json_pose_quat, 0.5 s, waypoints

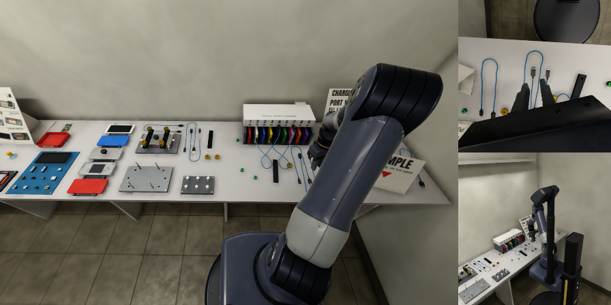R 436 -224 906, -15 -6 -99, -34 94 0, 24. Base. Head 0 52. Camera 16 153 1541, 61 0 -79, 0 -100 0
{"arm": {"position": [0.436, -0.224, 0.906], "rotation": [0.081, 0.170, -0.982, 0.016], "gripper": 0.024}, "base": [0.000, 0.000, 0.000], "head": [0.000, 0.909]}

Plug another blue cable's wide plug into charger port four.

{"arm": {"position": [0.417, -0.248, 0.840], "rotation": [0.087, 0.015, -0.996, 0.002]}, "head": [-0.003, 0.906]}
